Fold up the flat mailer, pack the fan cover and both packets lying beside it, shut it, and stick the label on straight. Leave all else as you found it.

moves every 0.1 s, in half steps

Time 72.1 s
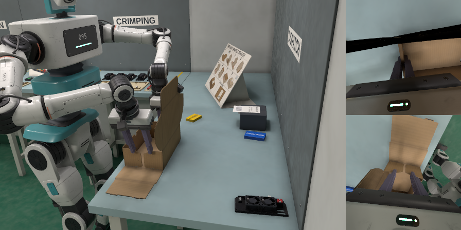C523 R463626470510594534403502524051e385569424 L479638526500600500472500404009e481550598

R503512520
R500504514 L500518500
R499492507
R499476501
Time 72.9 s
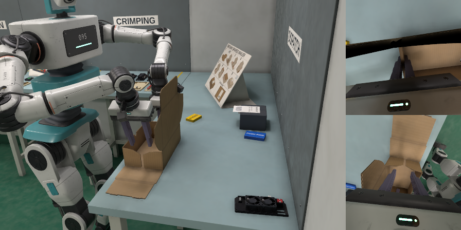C523 R463620472510594533403502523052e387567424 L479638526500600500472500404009e481550598

hold
hold
hold
R504502499
hold
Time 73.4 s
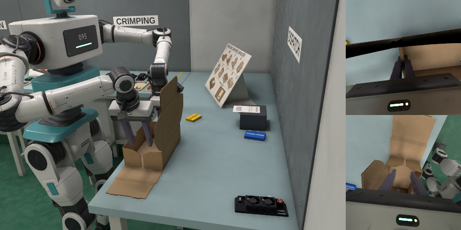C523 R463620472510594533403502523052e387567424 L479638526500600500472500404009e481550598

hold
R501502499
hold
R500500494499498501460
R490486476492482500460
R482474453483462497460
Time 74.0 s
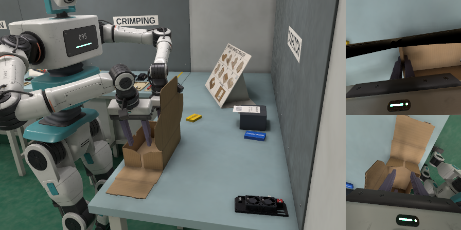C523 R462618468507595530401503513052e387566424 L479638526500600500472500404009e481550598

R478474438476448496500
R479484433472438494500
R482492431469434494462
R484498429468434495500
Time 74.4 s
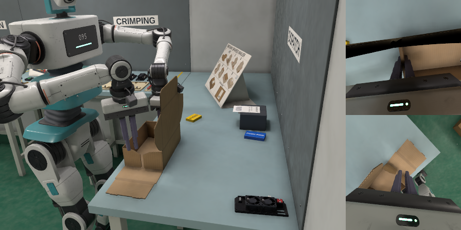C523 R457614453502599510406505466012e386561422 L479638526500600500472500404009e481550598

R487504429468434495500
R488510428469434494500
R489516429469432494500
R489522435468432495500
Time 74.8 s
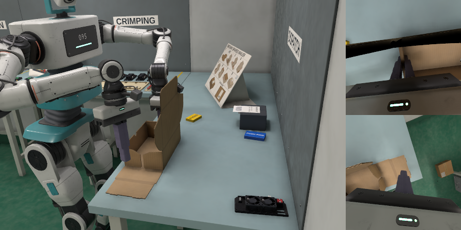C523 R454617438507599488435495424000e381558419 L479638526500600500472500404009e481550598

R494536445468434495500
R496550456470438495500
R498568469480454497500
R499582482489472497500
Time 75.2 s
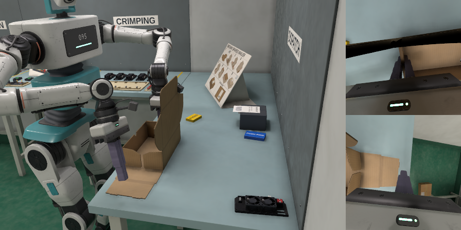C523 R453629429518595474470480407000e372559418 L479638526500600500472500404009e481550598

R500580489
R500564494
R501536499500500500500
R501512501
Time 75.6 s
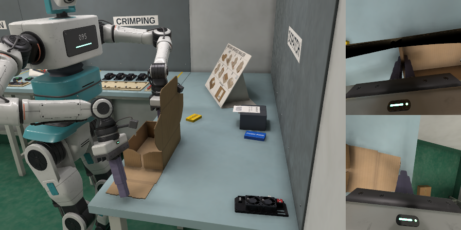C523 R453640428519595474473479406000e371563419 L479638526500600500472500404009e481550598

R501502501
hold
R501504499
R501512499
R503518500
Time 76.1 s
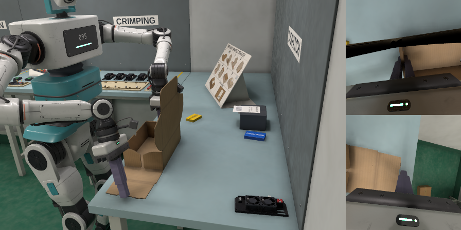C523 R453641428519595474473479406000e371563419 L479638526500600500472500404009e481550598

R504514504
R504504510499500501500
R504496513494500503500
R504486507486500506500
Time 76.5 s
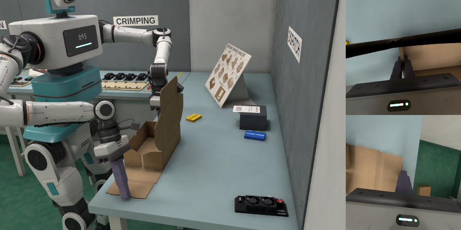C523 R453642429518594471472476407000e373564420 L479638526500600500472500404009e481550598

R506476509479498507500
R506470511473498507500e547502510 L500518500499500501500
R507470516472500508500
R508468520473500507500
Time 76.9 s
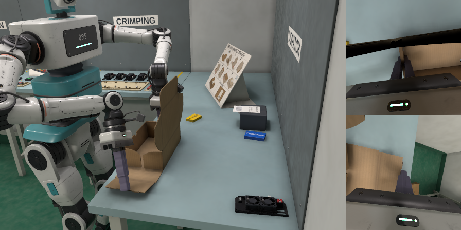C523 R453636430512587452474456414000e383566422 L479638526500600500472500404009e481550598

R511466526479498507500
R512466530484498504500e548498517
R512470533e541480510
R514476534503500500500e532472505
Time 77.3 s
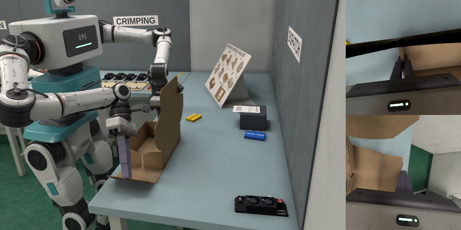C523 R455628435510580440476444421000e393565426 L479638526500600500472500404009e481550598

R514482534511500497500e518470499
R511488528516498496500
R503498500514498497500
R492512469513500496500
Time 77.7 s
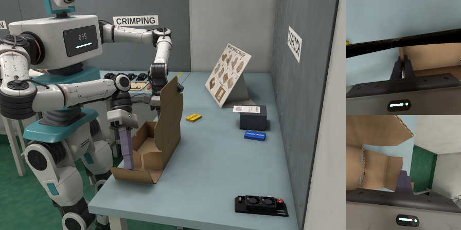C523 R456625439511584447476450417000e394560424 L479638526500600500472500404009e481550598

R488532450518500493500
R486552449524500493500
R489566460528500492500
R496568476528500492500
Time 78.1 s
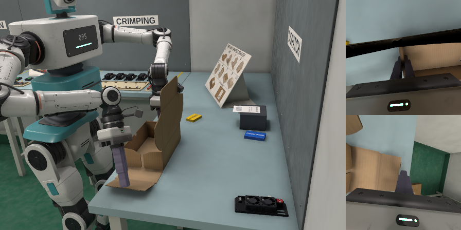C523 R453635429515591462473466410000e379559419 L479638526500600500472500404009e481550598

R501542496521500493500
R506510511514500494500
R507486518513500496500
R506470514514500497500
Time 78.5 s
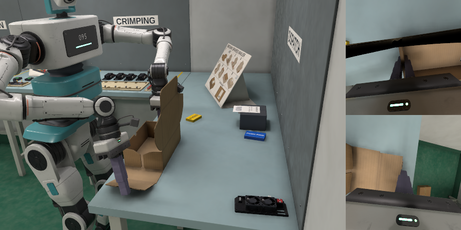C523 R453639430519595474472480406000e373559418 L479638526500600500472500404009e481550598

R507464518511498497500
R508466523509500497500
R510470527511500497500
R511474528518500496500
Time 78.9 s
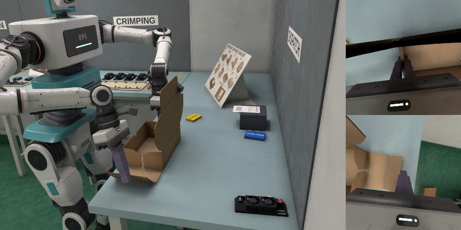C523 R455631435522596482472489405000e372556417 L479638526500600500472500404009e481550598

R511482534537500489500
R511488537557500484500
R511492537565500481500
R511494534562500481500
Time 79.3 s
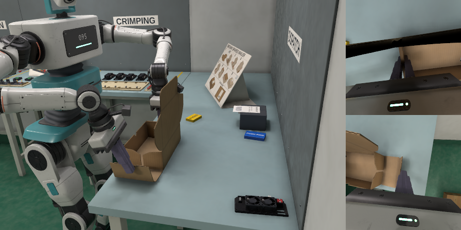C523 R457628443532593518473527408000e363554416 L479638526500600500472500404009e481550598

R510498524544500488500
R507506516524500493500
R506528511509500497500
R501550501496500501500
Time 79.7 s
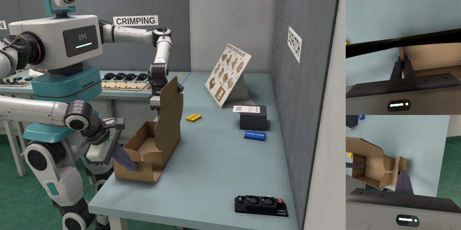C523 R458629446538585537475548416000e360555417 L479638526500600500472500404009e481550598

R493548476482500507500
R488534453470500510500
R490518465477500508500
hold
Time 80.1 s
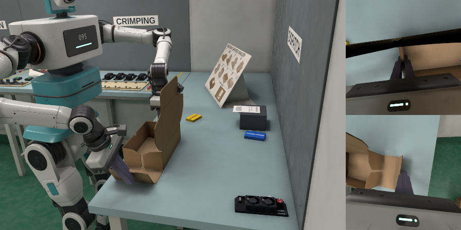C523 R456637440534591524473533410000e361556417 L479638526500600500472500404009e481550598

hold
hold
R501500499500500500540
R501500499500500500540
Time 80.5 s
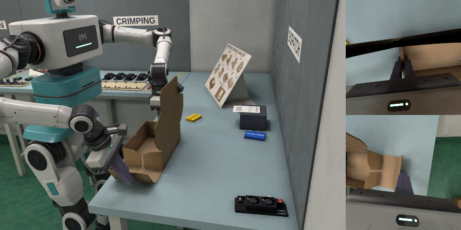C523 R456636440534591523473533409000e361556417 L479638526500600500472500404009e481550598

R501502499500500500540
R503502500500500500540
R503502500500500500540
R501502501500500500527
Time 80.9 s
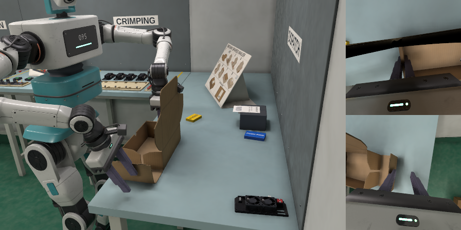C523 R456636439534591523473533409059e361556417 L479638526500600500472500404009e481550598

hold
hold
R501514501493500504500
R501530504477500508500
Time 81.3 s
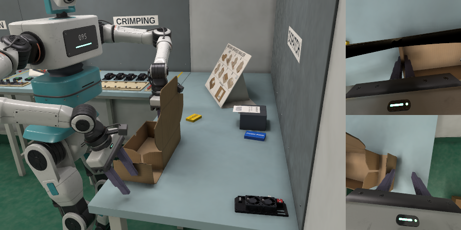C523 R456638439532593518472528408060e362556417 L479638526500600500472500404009e481550598

R501534507469500511500
R501526507466500511500
R503512509474500508500
R504496510
